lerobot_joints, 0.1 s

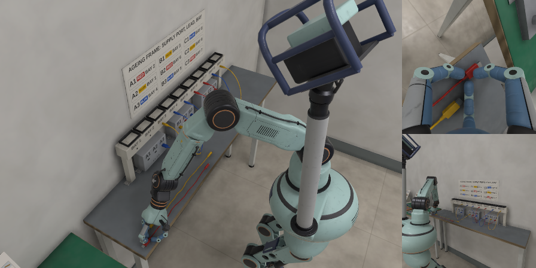R joints -37 49 97 -109 -21 121, 393 456 7, 2 53 -85, 87 40 27, 18, tips 0 -17 133, 15 8 133, -15 8 133. Torso joints 278. Base. Camera -101 924 1178, 36 -63 -69, -87 -49 0
{"j1.pos": -37.4, "j2.pos": 49.0, "j3.pos": 96.9, "j4.pos": -108.5, "j5.pos": -21.0, "j6.pos": 121.1, "grip.pos": 12, "thumb_x.pos": 0.0, "thumb_y.pos": -16.9, "thumb_z.pos": 132.6, "index_x.pos": 14.5, "index_y.pos": 8.2, "index_z.pos": 133.1, "middle_x.pos": -14.6, "middle_y.pos": 8.3, "middle_z.pos": 132.8, "t1.pos": 278.5, "forward.pos": 0.0, "left.pos": 0.0, "turn_left.pos": 0.0}

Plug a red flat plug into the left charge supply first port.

{"j1.pos": -37.3, "j2.pos": 49.7, "j3.pos": 96.4, "j4.pos": -108.0, "j5.pos": -20.9, "j6.pos": 120.4, "grip.pos": 6, "thumb_x.pos": 0.0, "thumb_y.pos": -12.6, "thumb_z.pos": 132.7, "index_x.pos": 9.8, "index_y.pos": 5.4, "index_z.pos": 132.9, "middle_x.pos": -9.7, "middle_y.pos": 5.8, "middle_z.pos": 132.8, "t1.pos": 278.4, "forward.pos": 0.0, "left.pos": 0.0, "turn_left.pos": 0.0}
